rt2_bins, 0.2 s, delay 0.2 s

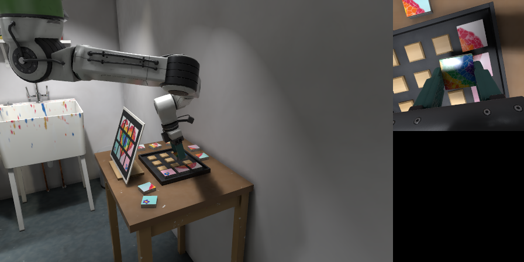R 773 -120 78, 23 -14 -96, -51 -86 1, 49. Base. Camera -34 -734 525, 79 52 -32, 55 -84 1

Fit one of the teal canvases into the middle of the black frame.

0 135 150 119 128 128 133 148 128 128 128
